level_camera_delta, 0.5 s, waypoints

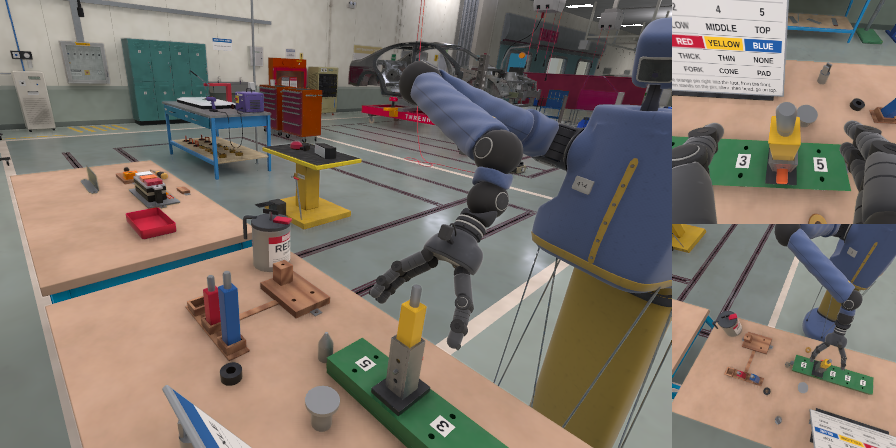R 166 415 586, -55 69 -47, -65 1 76, 152, tips 0 -89 177, 15 86 178, -15 86 178. Base. Camera 657, 2 39 92, 100 -5 0

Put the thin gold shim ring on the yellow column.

R533481541504501495461t500517499i500476500m500476500 B500500500
